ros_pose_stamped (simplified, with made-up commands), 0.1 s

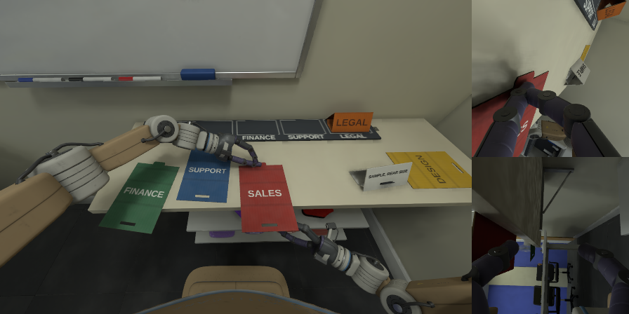R 288 -150 687, 51 86 0, 0 0 -100, 64, tips 0 -43 146, 0 38 147. L 478 -75 800, 2 -92 -40, 35 -37 86, 0, tips 0 -20 140, 0 -26 157. Base. Head 0 50. Camera 110 -1 1239, 64 0 -77, 0 -100 0
right_pose: {position: {x: 0.2881, y: -0.1504, z: 0.6873}, orientation: {x: -0.680, y: 0.187, z: -0.187, w: 0.684}}
right_gripper: {position: 0.0643}
right_thumb: {thumb_x: 0.0000, thumb_y: -0.0427, thumb_z: 0.1461}
right_index: {index_x: 0.0000, index_y: 0.0383, index_z: 0.1467}
left_pose: {position: {x: 0.4780, y: -0.0753, z: 0.7998}, orientation: {x: 0.823, y: 0.155, z: -0.091, w: 0.540}}
left_gripper: {position: 0.0000}
left_thumb: {thumb_x: 0.0000, thumb_y: -0.0199, thumb_z: 0.1395}
left_index: {index_x: 0.0000, index_y: -0.0263, index_z: 0.1574}
base: {forward: 0.0000, left: 0.0000, turn_left: 0.000}
head: {pan: -0.002, tilt: 0.874}

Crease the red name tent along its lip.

right_pose: {position: {x: 0.2900, y: -0.0937, z: 0.6859}, orientation: {x: -0.683, y: 0.188, z: -0.186, w: 0.681}}
right_gripper: {position: 0.0666}
right_thumb: {thumb_x: 0.0000, thumb_y: -0.0418, thumb_z: 0.1461}
right_index: {index_x: 0.0000, index_y: 0.0400, index_z: 0.1466}
left_pose: {position: {x: 0.4780, y: -0.0749, z: 0.7935}, orientation: {x: 0.824, y: 0.155, z: -0.089, w: 0.537}}
left_thumb: {thumb_x: 0.0000, thumb_y: -0.0339, thumb_z: 0.1276}
left_index: {index_x: 0.0000, index_y: -0.0223, index_z: 0.1574}
base: {forward: 0.0001, left: 0.0000, turn_left: 0.000}
head: {pan: -0.003, tilt: 0.874}
